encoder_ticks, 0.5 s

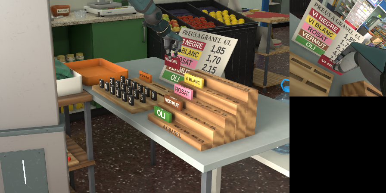R joints 64 54 80 5 13, 392 -624 978, 16 -1 -99, 27 -96 5, 1, tips 15 34 124, 16 56 126, 6 44 64. Torso joints 746. Base. Camera -1323 -152 1398, 93 -18 -33, -20 -98 -1
2774,2664,2963,2100,2198,1,15,34,124,16,56,126,6,44,64,746,0,0,2048

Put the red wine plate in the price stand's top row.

2876,2585,3012,2134,2065,0,16,42,122,17,49,123,6,44,64,746,0,0,2048
